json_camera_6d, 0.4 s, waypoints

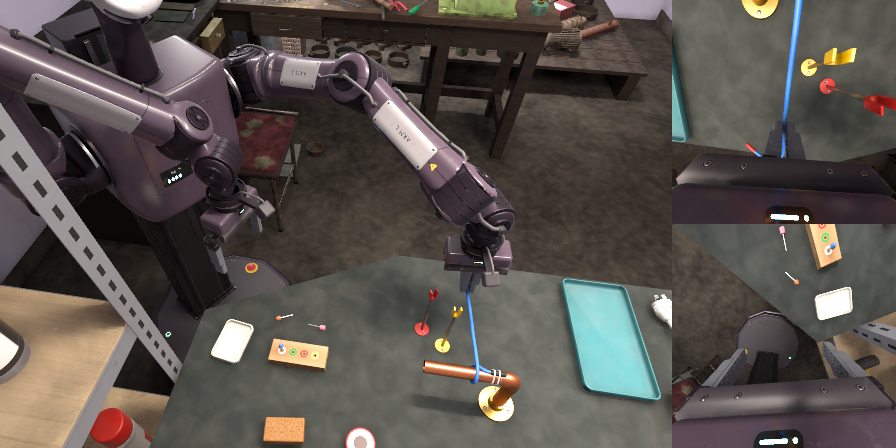R -193 43 851, 0 69 72, -46 64 -62, 110. L 262 121 844, 6 67 74, -99 -6 14, 6. Camera 1621, 0 -65 -76
{"right": {"position": [-0.193, 0.043, 0.851], "rotation": [0.890, 0.332, -0.311, -0.455, 0.642, -0.617], "gripper": 0.110}, "left": {"position": [0.262, 0.121, 0.844], "rotation": [-0.141, 0.738, -0.660, -0.988, -0.062, 0.142], "gripper": 0.006}}

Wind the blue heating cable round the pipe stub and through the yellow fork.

{"right": {"position": [-0.192, 0.041, 0.853], "rotation": [0.892, 0.329, -0.310, -0.452, 0.643, -0.618], "gripper": 0.110}, "left": {"position": [0.271, 0.094, 0.878], "rotation": [-0.127, 0.756, -0.642, -0.992, -0.086, 0.095], "gripper": 0.007}}
